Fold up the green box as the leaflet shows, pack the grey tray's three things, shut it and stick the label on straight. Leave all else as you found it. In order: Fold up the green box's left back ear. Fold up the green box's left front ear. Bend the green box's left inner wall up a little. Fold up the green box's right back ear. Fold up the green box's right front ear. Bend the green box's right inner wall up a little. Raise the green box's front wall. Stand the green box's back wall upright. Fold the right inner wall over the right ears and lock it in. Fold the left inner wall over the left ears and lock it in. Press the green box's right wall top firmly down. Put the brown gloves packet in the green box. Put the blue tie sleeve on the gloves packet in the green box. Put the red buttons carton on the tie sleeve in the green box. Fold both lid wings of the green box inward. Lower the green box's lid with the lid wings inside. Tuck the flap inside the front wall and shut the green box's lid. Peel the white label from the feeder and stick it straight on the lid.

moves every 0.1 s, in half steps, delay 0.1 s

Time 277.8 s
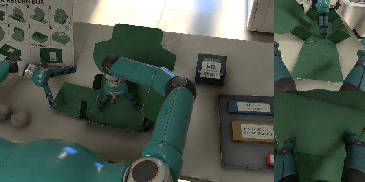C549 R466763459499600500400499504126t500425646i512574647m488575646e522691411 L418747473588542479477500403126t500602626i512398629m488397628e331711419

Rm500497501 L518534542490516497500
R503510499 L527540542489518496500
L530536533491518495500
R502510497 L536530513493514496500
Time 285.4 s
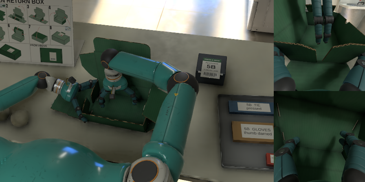C549 R467753458500600501400500507105t500439646i512560647m488561647e525684410 L445758463591534476473503404126t500600627i512400630m488404633e344726421

R509460492498512499500t500505500i500495500m500495500 Lt500497503i500504503m500500501
R509460492498512499500t500506500i500496500m500495500 Lm500501501
R508460491500512500500t500502501i500494500m500495500
R507460492500512500500t500516501i500483500m500483500
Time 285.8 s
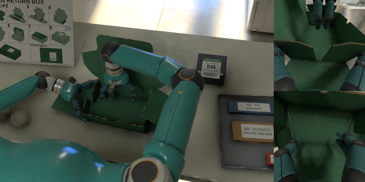C549 R469745456500600500401500515091t500444646i512553647m488553647e527680409 L445758463591534476473503404126t500599628i512400630m488404633e344726421

R512460491500512500500t500502500i500499500m500499500
R517460486503510499500t500507500i500494500m500494500
R526464487505508498500t500496499i500497500m500497500e530472483
R534472485508508498500t500506499i500495500m500495500e538474478 Lm500502501
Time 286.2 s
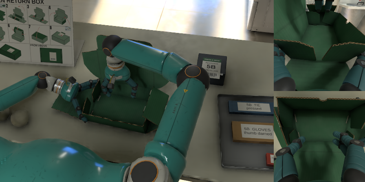C549 R471736454500600501403500523077t500451646i512545647m488546647e531675408 L445758463591534476473503404126t500599628i512400630m488405634e344726421

R548482481511504497500t500500499i500498500m500498500e548482472
R559488481516500495500t500515499i500489499m500489499e561484461
R570490477519500495500t500502500i500499500m500498500
R568490476519500495500t500503500i500498500m500498500 Li500503502m500502502
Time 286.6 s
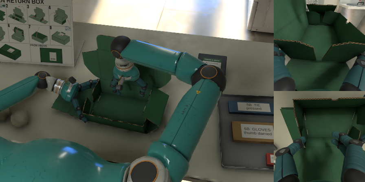C549 R482731450503599511404500526067t500456645i512539647m488540647e542670401 L445758463591534476473503404126t500599628i512400630m488406634e344726421

R541496484511500497500t500499500i500504500m500503500
R512498495
Ri500502500 Lm500503502
Rm500501500
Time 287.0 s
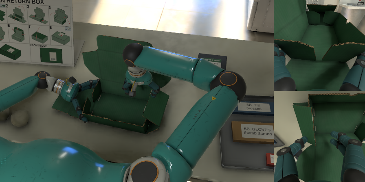C549 R491729447505598520404500527062t500459645i512538646m488538647e551669394 L445758463591534476473503404126t500599628i512401631m488406635e344726421

R506504497503500504500t500498500i500502500m500503500 Lt500497502m500504502
R535522483509496528500 L500504500m500504502
R566538468514492556500t500497500i500503500m500503500 L500506500t500496503m500504503
R575546460517490567500t500497500i500504500m500504500 Lt500495504i500503502m500505503
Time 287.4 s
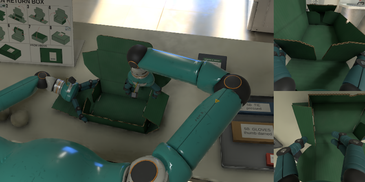C549 R494731446496597523404490525065t500458645i512540646m488541647e557671388 L445759463591534476473503404126t500599628i512401631m488407635e344726421

R564546465521490569500t500504500i500496500m500496500
R532546479520490562500t500503500i500497500m500497500 Lt500494504m500506503
R507544495518490554500t500509500i500493500m500493500 Lt500494505i500504503m500506504
R491536504512494532500t500504500i500497500m500496500e506536481 Lt500493505i500504503m500507504
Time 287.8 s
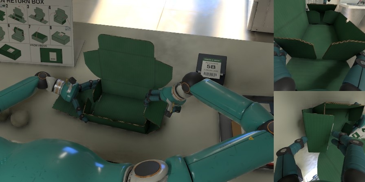C549 R505741439449580533419443513064t500459645i512540646m488540647e575681358 L445759463591534476473503404126t500597629i512402632m488408636e344726421

R480528507504498509500t500505500i500495500m500495500e497518510 Lt500491506i500507504m500511505
R474518510498502492500t500499500i500499500m500499500e490502531 Lt500490507i500508505m500512506
R476510510492504482500e486490541 Lt500490507i500508505m500512506
R476504510492504477500i500501500e483486546 Lt500490507i500506504m500512506
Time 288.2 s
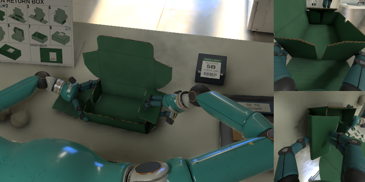C549 R502747441440572536426434509054t500464645i512535646m488536647e575685358 L445759463591534476473503404126t500594632i512406634m488411637e344725421

R476504510493506475500t500499501e481488547 Lt500490506i500507504m500514506
R475504511492508470500e476484555 Lt500489507i500507504m500515507
R473506512487508463500 Lt500489506i500508503m500517507
R472506514485510457500 Li500506503
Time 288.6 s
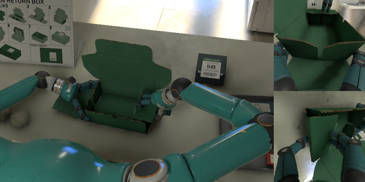C549 R497748443457584533415450516058t500461646i512536646m488536647e571682369 L445759463591534476473503404126t500591635i512410636m488414638e344726421

R473502515487510458500t500502500 Lt500490505m500517507
R482500511492506473500 Li500503502
R493500505497502489500t500501499 Lm500517507
Rt500505499i500497500m500497500 Lt500491505
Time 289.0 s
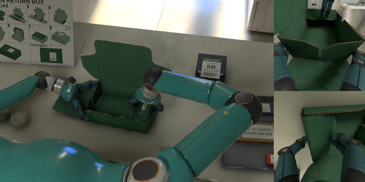C549 R492749445484595527406477525059t500460646i512536646m488536647e561680385 L445759463591534476474503404126t500589635i512413637m488415639e344726421

R500500500t500509498i500494499m500494499
Rt500513498i500491499m500491499 Lm500518508
R501508503495500488500t500520496i500486498m500487498
R502518505491502475500t500521495i500486497m500487497
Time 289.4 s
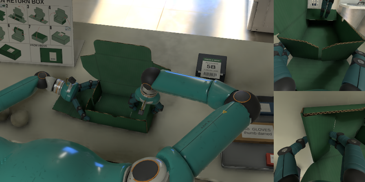C549 R492749445485595526406478526051t500463645i512532646m488531646e560680385 L445759463591534476474503404126t500589635i512412637m488415639e344726421

R500520504492504473500t500519495
R500520504494502478500i500494499
R499522502496500486500t500514496i500496499m500497499 Lt500492505i500503502m500520508
R499524502498500492500t500517496i500491499m500492499
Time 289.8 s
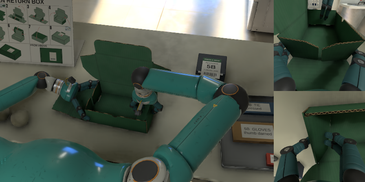C549 R494753446504598521404497529029t500474643i512521644m488519643e554680393 L445759464591534477474503403126t500589635i512412637m488415639e344726421

R500524500497500496500i500491499m500492499
R500522500t500516496i500492499m500492499
R498520499t500517495i500493498m500493498
R499518497t500517495i500493499m500492499
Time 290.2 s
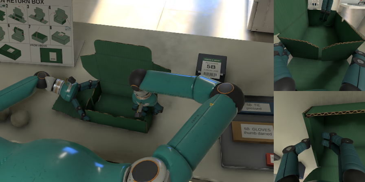C549 R496756446509598520405502530014t500481642i512513643m488512642e552681394 L445759464591534477474503403126t500590635i512412637m488416639e344726421

R499518497500498504500t500513497i500496500m500495500
R497518498t500512497m500496500
R497514498t500514495i500496499m500494497
R497512496t500517494i500493498m500490496
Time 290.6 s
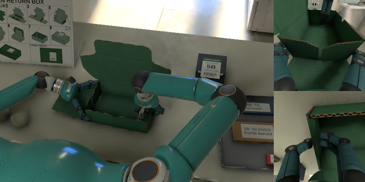C549 R497758445508598520404501530005t500486641i512508642m488508642e553682393 L445759464591534477474503403126t500590635i512412637m488416639e344726421

R499510497498500499500i500492498m500489496
R499508497497500496500
R499506497497502496500i500491497m500488495
R502506497497502496500m500487494
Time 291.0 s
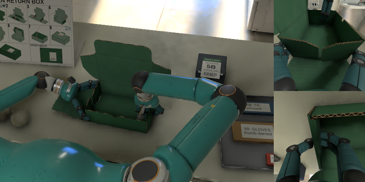C549 R498758445509598520404503529004t500488642i512508644m488508643e553682393 L445759464591534477474503403126t500590635i512412637m488416639e344726421

R502504497496500495500t500517493i500489496m500485493
R504502497496500495500
hold
Rt500517492i500488495m500483492
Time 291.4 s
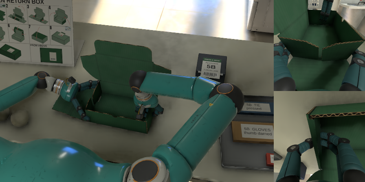C549 R498757445512598518405507530004t500488643i512509644m488509643e552682394 L445759464591534477474503403126t500590635i512413638m488416640e344726421

hold
Li500501501
Rt500519491i500486494m500481491
R503506499502500505500t500520490i500485494m500480490
R503510499503500511500t500521489i500485493
R504512497503502511500m500480489e515502486
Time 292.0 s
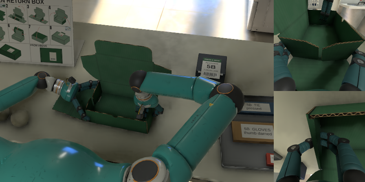C549 R498757445511598519405505530003t500488643i512508644m488508643e553682394 L445759463591534477474503403126t500590635i512412637m488416640e344726421

R504514497502502513500
R504516497503500515500
R504518497504500518500
R504518497504500521500
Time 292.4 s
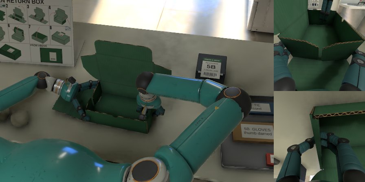C549 R498758445502598522405495530003t500488643i512508644m488509643e557682390 L445759463591534477474503403126t500590635i512412637m488416640e344726421

R504520497504500521500t500520491i500486494m500478488
R504520497504500521500
R502520497504500518500t500521489i500484492m500483493
R501520498502500513500
